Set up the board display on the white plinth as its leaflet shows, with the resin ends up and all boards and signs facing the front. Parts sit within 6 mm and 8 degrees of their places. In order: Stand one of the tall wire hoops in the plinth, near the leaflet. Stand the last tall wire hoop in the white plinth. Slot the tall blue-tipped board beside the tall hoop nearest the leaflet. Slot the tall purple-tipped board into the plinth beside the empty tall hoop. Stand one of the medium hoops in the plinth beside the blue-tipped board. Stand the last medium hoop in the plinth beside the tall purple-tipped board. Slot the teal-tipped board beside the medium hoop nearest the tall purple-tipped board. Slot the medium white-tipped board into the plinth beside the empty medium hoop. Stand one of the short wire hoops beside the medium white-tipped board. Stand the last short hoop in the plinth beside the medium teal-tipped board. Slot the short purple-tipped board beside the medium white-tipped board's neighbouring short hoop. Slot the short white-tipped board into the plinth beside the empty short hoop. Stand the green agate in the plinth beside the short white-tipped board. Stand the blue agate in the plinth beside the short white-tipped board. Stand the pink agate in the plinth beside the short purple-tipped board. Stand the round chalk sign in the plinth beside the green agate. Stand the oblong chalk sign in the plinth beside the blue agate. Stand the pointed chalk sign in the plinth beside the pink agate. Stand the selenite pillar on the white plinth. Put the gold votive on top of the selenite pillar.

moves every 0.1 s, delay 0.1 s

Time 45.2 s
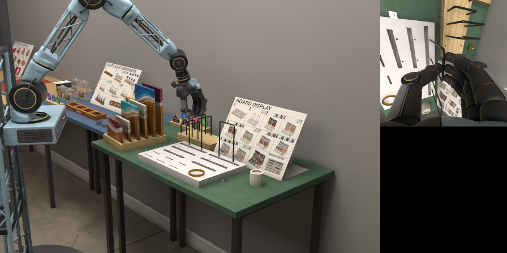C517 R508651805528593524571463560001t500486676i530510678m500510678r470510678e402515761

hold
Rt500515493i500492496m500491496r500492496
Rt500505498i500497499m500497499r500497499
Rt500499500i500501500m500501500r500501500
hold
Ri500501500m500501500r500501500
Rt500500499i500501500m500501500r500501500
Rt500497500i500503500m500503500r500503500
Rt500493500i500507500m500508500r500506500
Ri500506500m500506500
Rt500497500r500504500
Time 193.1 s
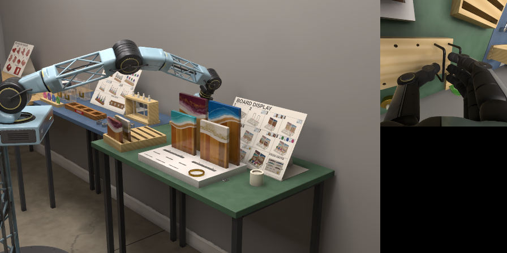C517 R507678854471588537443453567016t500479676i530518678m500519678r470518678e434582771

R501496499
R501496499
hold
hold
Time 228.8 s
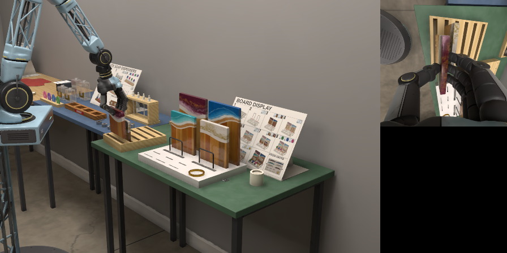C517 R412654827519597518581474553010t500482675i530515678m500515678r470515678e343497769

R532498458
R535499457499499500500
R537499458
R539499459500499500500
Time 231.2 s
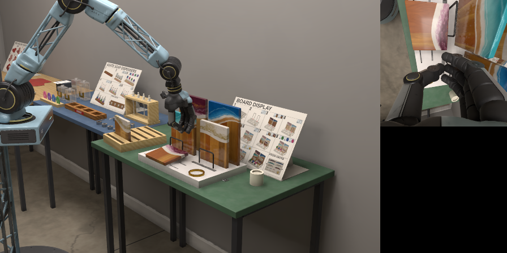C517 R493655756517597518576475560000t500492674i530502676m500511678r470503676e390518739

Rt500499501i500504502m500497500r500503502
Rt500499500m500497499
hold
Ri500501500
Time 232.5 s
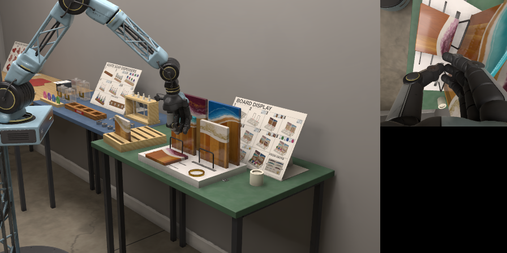C517 R488658761512598517554479581000t500490675i530505677m500511679r470505677e391519738

R494504507497481500500t500502499
R495504506497481500500
R495504506497482501500m500496499
R495504506497482501500
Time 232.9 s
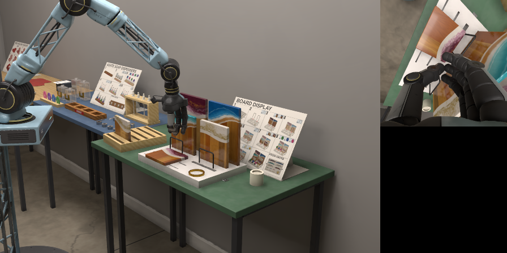C517 R486660764507599515530483594000t500491675i530505677m500511679r470505677e392520738

R495504506497482500500
R495504505497482500500
R495504506497481500500
R495504506497481500500
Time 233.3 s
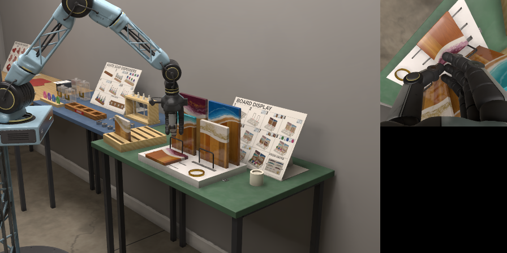C517 R483662766503599512505488599000t500491675i530505677m500510679r470505677e394521738

R495505505497482500500
R495505506496482500500
R496506506496482500500
R496506505497482500500
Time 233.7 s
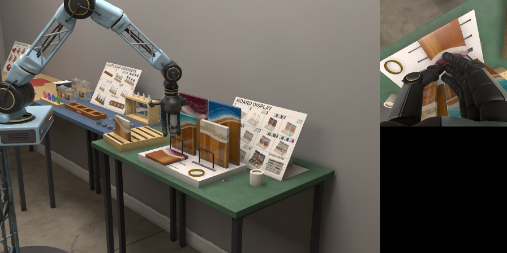C517 R481664768501600508477493597000t500490675i530505677m500510679r470505677e395522738

R495506504497482500500
R495506505497482500500m500497499
R495507506497482500500
R496508504497485500500
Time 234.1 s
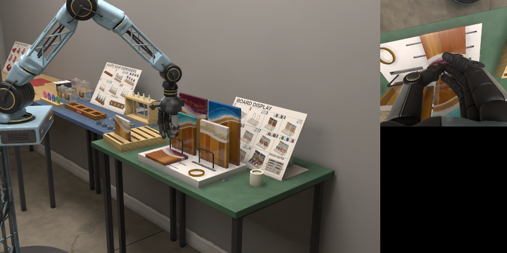C517 R480667770499600503453497588000t500490675i530505677m500510679r470505677e397523739

R497508503497487500500
R497508503498491500500
R498509503499495500500
R498509501
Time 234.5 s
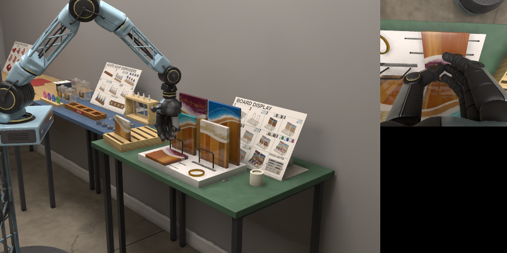C517 R478670772499600499437500577000t500491675i530505677m500510679r470505677e399525740

R499506501
R500503500
hold
hold
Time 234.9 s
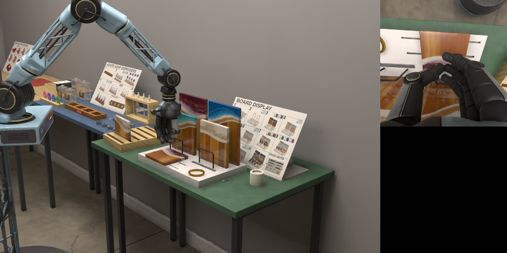C517 R478673773499600498435501576000t500490675i530505677m500510679r470505677e400526740

hold
Rt500501499r500501500
Rt500492503i500515505m500507502r500515505
Rt500470510i500548509m500532507r500547509
Rt500441508i500590497m500561505r500590497
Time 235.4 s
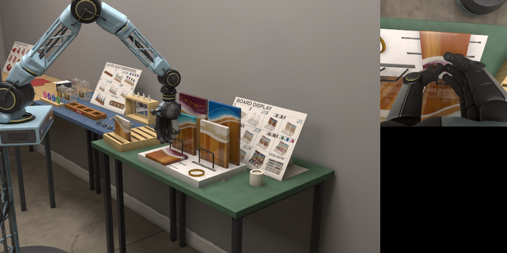C517 R478673772499600498436501576004t500487677i530513681m500514680r470513681e400526740

Rt500428497i500589484m500564498r500590484
Rt500444492i500571471m500538496r500572470
Rt500468492m500526493r500535479
Rt500485495i500517487m500514495r500516488
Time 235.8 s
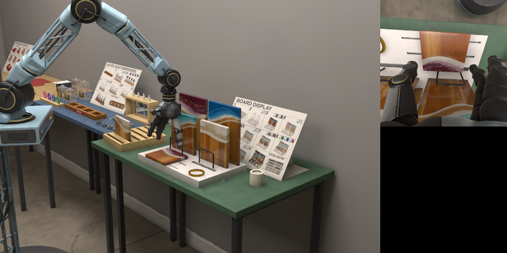C517 R478673772499600498436501576138t500417680i530614666m500579682r470614666e400526740

Rt500493497r500507494
Rt500490495i500503497m500507497
Rt500489494m500512495
hold
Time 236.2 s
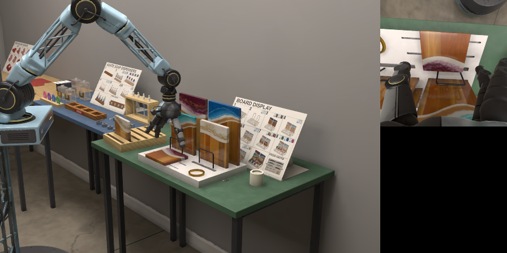C517 R478673772499600498436501576152t500405675i530623658m500592677r470624658e400526740

Rt500494497
hold
Rt500498499
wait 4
R499508501
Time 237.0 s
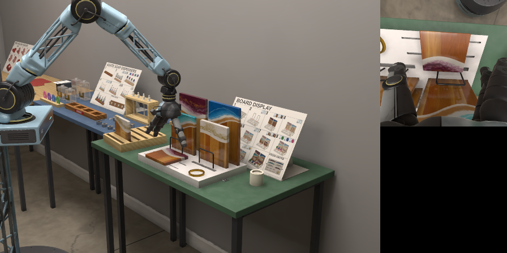C517 R478673772499600498436501576152t500397671i530622660m500601674r470624658e400526740

R499516501
R499523502500500501500
R498524502
R498523502
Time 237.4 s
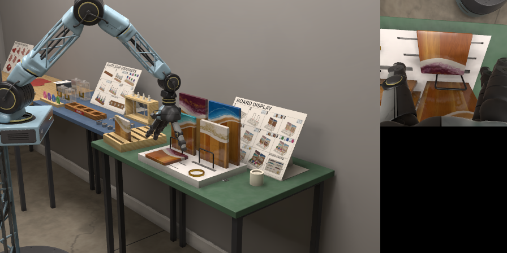C517 R477679773498600498435500576152t500397671i530622660m500601674r470624658e403529741

R499521501
R500516500
R499511500
R499505500
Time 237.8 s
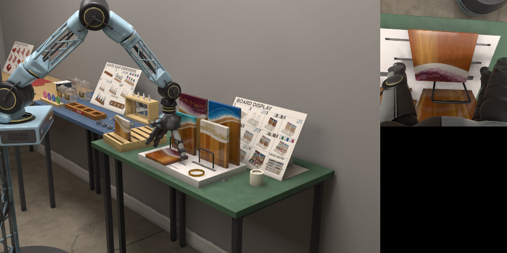C517 R477688773498600498436500576152t500397671i530622660m500601674r470624658e408534742

hold
hold
hold
R500501500
R500503500
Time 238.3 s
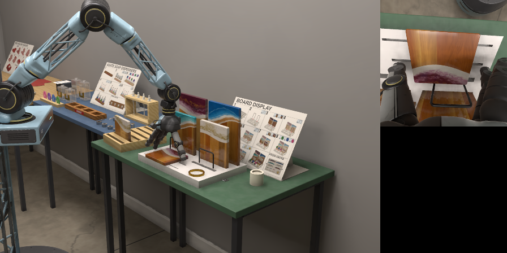C517 R477689773498600498436500576152t500397671i530622660m500601674r470624658e408534742

R500504500
R500504500
R500504500
R500504500
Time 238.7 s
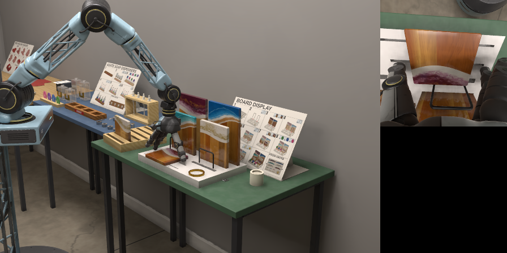C517 R477690773498600498436500576152t500397671i530622660m500601674r470624658e409535742

R500503500
hold
hold
hold
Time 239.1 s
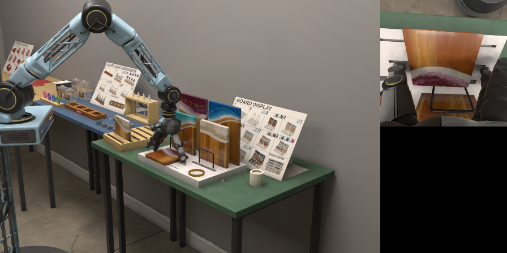C517 R477692773498600498436500576152t500397671i530622660m500601674r470624658e410536742

Rt500514505m500486504
Rt500515505m500485504
hold
Rt500509502m500491502
R499502500t500504501m500492501
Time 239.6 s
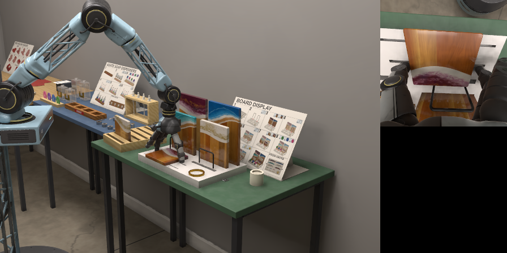C517 R477691773498600498436500576152t500409675i530622660m500589677r470624658e409535742

Rt500502501m500492501
Rm500492501
Rm500491501
Rm500491501
Rm500491502
Rm500490502
hold
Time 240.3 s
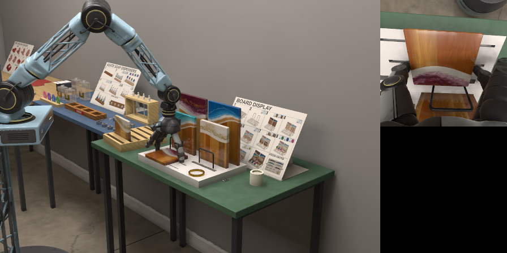C517 R477691774498600499435500576149t500409675i530622660m500581676r470624658e409535742

hold
Rt500507503m500489503r500500499
Rt500517505i500499500m500475504r500497502
Rt500525507i500496503m500461504r500494505
Rt500527507i500493505m500458503r500494505
Rt500526506i500494504r500495504
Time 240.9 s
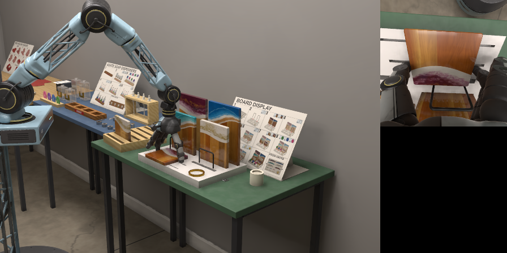C517 R477691774498600499435500576145t500411676i530615665m500579677r470615665e409535742

Ri500497502r500495503
Ri500499500r500495503
Rm500458502r500497502
R499502499501500499500r500494504
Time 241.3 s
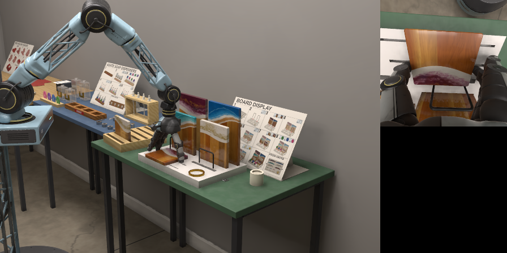C517 R477691773498600499435500576144t500412676i530605672m500579677r470609669e409535742

R499500499503500497500
R498497498505500494500
R498493498507500492500
R497490499508500492500
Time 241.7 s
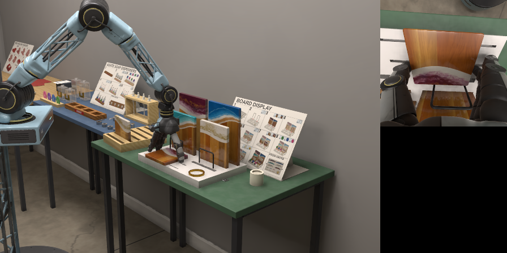C517 R477690773504600504435500576144t500412676i530602674m500579677r470604673e407533740

R498489498508500491500
R498490498507500491500
R497490498508500491500
R497491497508500492500
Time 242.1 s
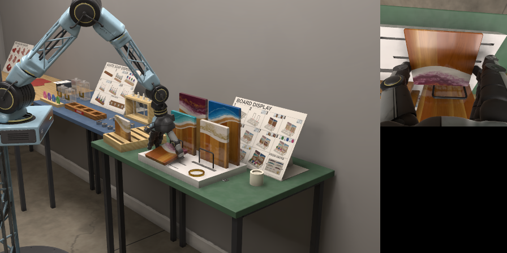C517 R476686773517598514435500576144t500412676i530602674m500579677r470604673e401528733

R498491497508500491500
R497492498508500491500
R496493498508500491500
R497494497508500492500
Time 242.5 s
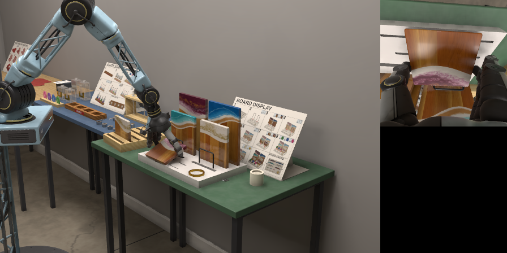C517 R475683772529593524436500576144t500412676i530602674m500579677r470604673e396526723

R497494497508500492500
R497494497508500491500
R496494497508500491500
R496495497508499491500
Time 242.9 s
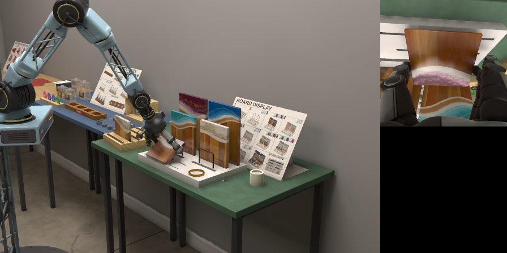C517 R474680771540585534436500577144t500412676i530602674m500579677r470604673e392526712

R497495497508500491500
R497495497508500491500
R496496498508500492500
R496497497508500492500e494519463
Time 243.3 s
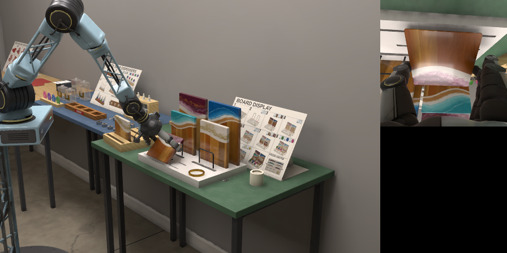C517 R473678770550575542436500577144t500412676i530602674m500579677r470604673e389530700

R497497497508500491500
R497496497508499491500
R496497497508499491500
R496497497508500491500
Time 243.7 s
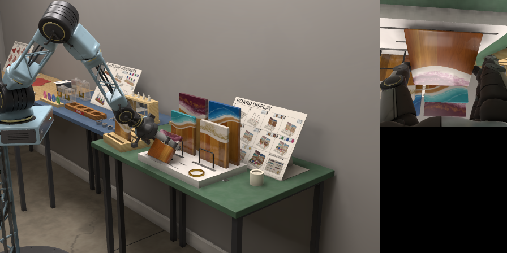C517 R472676769559564550435500576144t500412676i530602674m500579677r470604673e387537686

R496498498508500491500
R497498498508500491500
R497498497508500491500
R497498497508500491500
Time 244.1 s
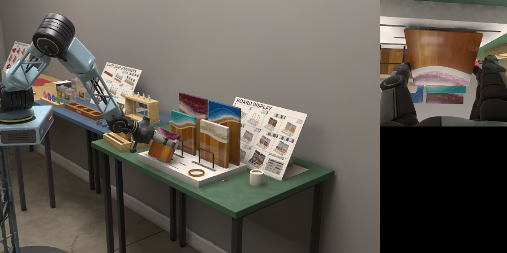C517 R471675768566550556435500576144t500412676i530602674m500579677r470604673e385548673

R497499498508500491500
R497500498508500491500e494539469
R497500498508500491500
R496500497508500491500
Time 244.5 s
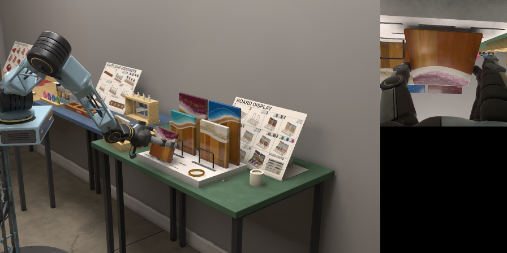C517 R470674767572535561436500576144t500412676i530602674m500579677r470604673e383561661

R497500498508500491500
R497501498507500491500
R498502498507500491500
R498502498507500491500e492544479
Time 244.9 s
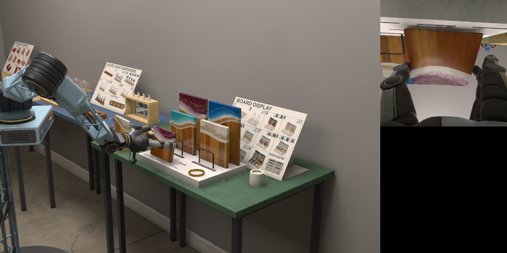C517 R469674766575519563436500577144t500412676i530602674m500579677r470604673e380577651

R499502499507500492500
R498502499506500493500
R498501500505500495500
R499500499503500497500
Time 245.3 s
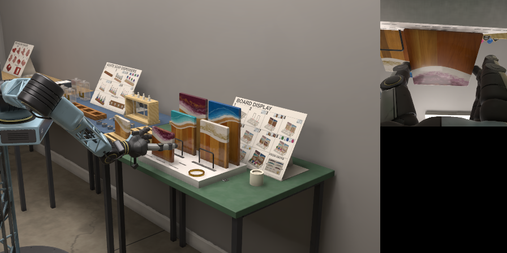C517 R468675766576505564436500576144t500412676i530602674m500579677r470604673e378593644

hold
R500500500
hold
hold
R499500500501500499500
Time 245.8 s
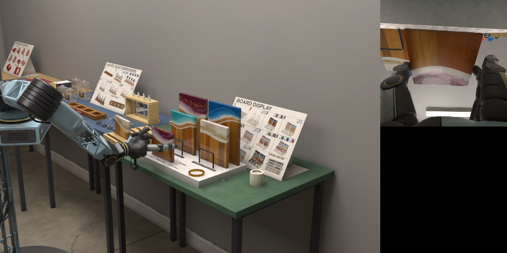C517 R468675766576503564436500577144t500412676i530602674m500579677r470604673e377597643

R499501500501500498500
R499502500500500498500
R499501500500500498500
R499501500
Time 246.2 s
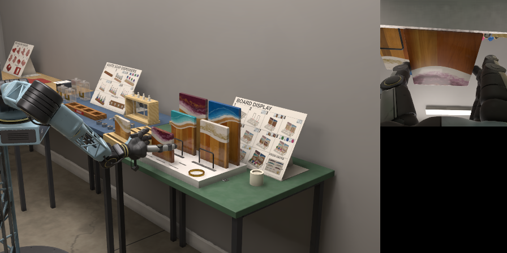C517 R468676766576501564436501576144t500412676i530602674m500579677r470604673e377599643

R500502500i500505497m500457502
R500503500
R500500500
hold
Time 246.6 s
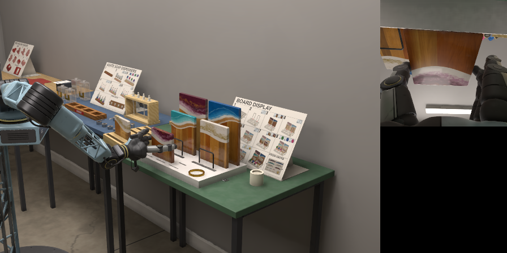C517 R467676765577500564436501577144t500412676i530606672m500579677r470604673e377600643

hold
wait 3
Rt500519505i500501499m500465503
Rt500496500m500504500
Rt500499502m500505500
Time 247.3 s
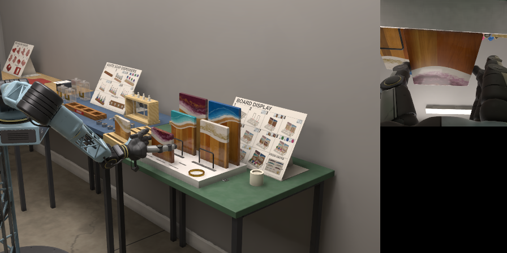C517 R467676765577500564436501577144t500411676i530606672m500579677r470604673e377600643

Rt500501502
Rt500499501m500506499
Rt500492497m500505499
Rt500488494m500505499
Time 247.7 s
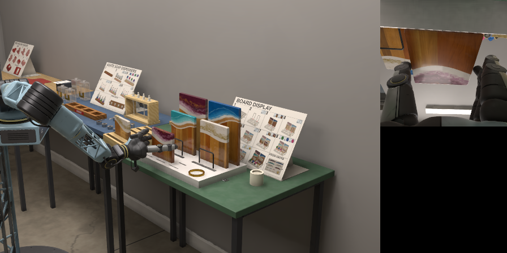C517 R467676765577500564436501577152t500408677i530603673m500586677r470604673e377600643

hold
Rt500494496m500502500
Rm500502500
Rm500502500
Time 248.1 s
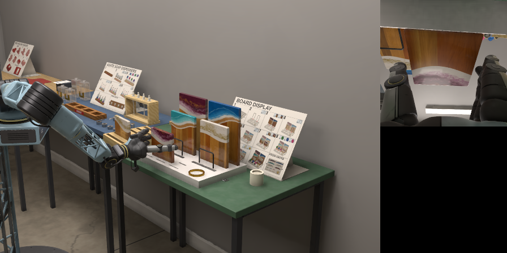C517 R467676765577500564436501577152t500399672i530603673m500590676r470604673e377600643

Rm500502500
Rm500503500
Rm500503500
Rm500504499
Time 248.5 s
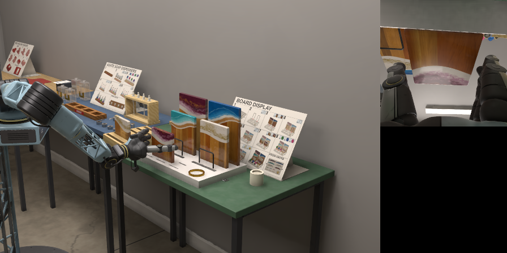C517 R467676765577500564436501577152t500397671i530603673m500594676r470604673e377600643

Rm500505498
Rm500505498
Rm500504498
hold
